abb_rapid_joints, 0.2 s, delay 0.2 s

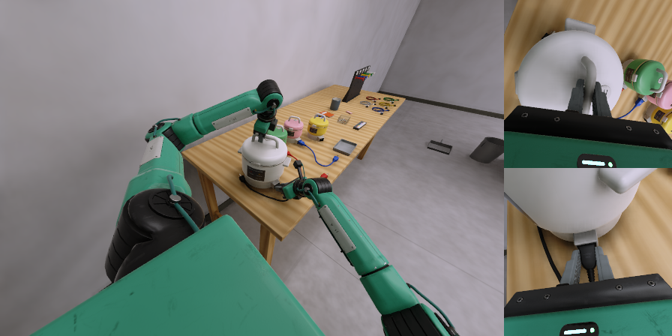R joints 53 -18 -69 64 -121 51 -21, 519 390 836, 5 76 -65, 100 -6 0, 23. L joints 54 74 -37 111 -115 110 143, 520 529 1022, 16 31 -93, 85 44 30, 14. Torso joints 589. Camera 103 65 1389, 47 60 -65, 79 -62 0
T_ROB_R: MoveAbsJ [53.3,-17.7,-69.4,63.5,-120.7,51.2,-20.5], vmax, fine, tool0;
T_ROB_R: g_MoveTo 23.4;
T_ROB_L: MoveAbsJ [54.1,73.8,-37.0,110.7,-114.8,110.3,143.3], vmax, fine, tool0;
T_ROB_L: g_MoveTo 13.8;
Set_torso [588.8];

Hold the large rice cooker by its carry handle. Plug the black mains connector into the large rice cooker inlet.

T_ROB_R: MoveAbsJ [53.6,-16.6,-69.9,66.1,-122.0,52.5,-17.7], vmax, fine, tool0;
T_ROB_R: g_MoveTo 0.0;
T_ROB_L: MoveAbsJ [53.9,73.4,-37.5,110.6,-114.2,110.6,142.6], vmax, fine, tool0;
T_ROB_L: g_MoveTo 0.3;
Set_torso [587.8];
